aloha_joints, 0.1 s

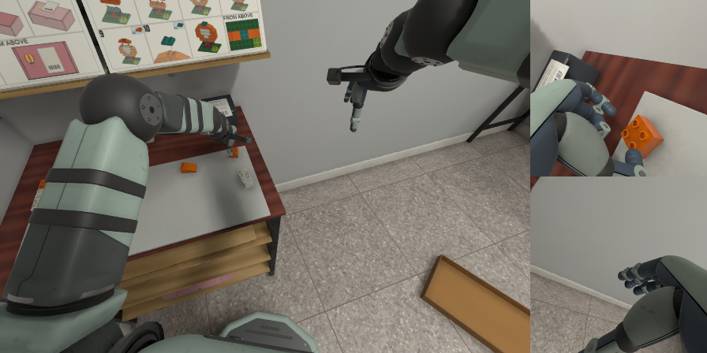R joints 154 14 41 96 47 -22 -11, 550 -117 1104, 0 0 -100, 100 0 0, 81, tips 13 -10 103, 18 89 104, 3 90 105, -11 90 102. L joints 118 4 10 76 12 -5 -2, 660 197 843, -2 0 -100, -100 -9 2, 28, tips 13 -11 91, 13 -67 92, 5 -37 62, -8 -34 55. Torso joints 673. Base. Camera 129 10 1398, 60 8 -79, 14 -99 0
[2.061, 0.064, 0.170, 1.330, 0.210, -0.092, -0.036, 0.35, 0.013, -0.011, 0.091, 0.013, -0.067, 0.092, 0.005, -0.037, 0.062, -0.008, -0.034, 0.055, 2.682, 0.245, 0.724, 1.672, 0.812, -0.380, -0.192, 1.00, 0.013, -0.010, 0.103, 0.018, 0.089, 0.104, 0.003, 0.090, 0.105, -0.011, 0.090, 0.102, 0.673, 0.000, 0.000, 0.000]

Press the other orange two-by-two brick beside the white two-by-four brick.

[2.020, 0.060, 0.169, 1.318, 0.211, -0.055, -0.025, 0.27, 0.013, -0.017, 0.090, 0.014, -0.062, 0.091, 0.005, -0.037, 0.061, -0.008, -0.034, 0.055, 2.683, 0.246, 0.724, 1.673, 0.812, -0.380, -0.192, 1.00, 0.013, -0.010, 0.103, 0.018, 0.089, 0.104, 0.003, 0.090, 0.105, -0.011, 0.090, 0.102, 0.673, 0.000, 0.000, 0.000]
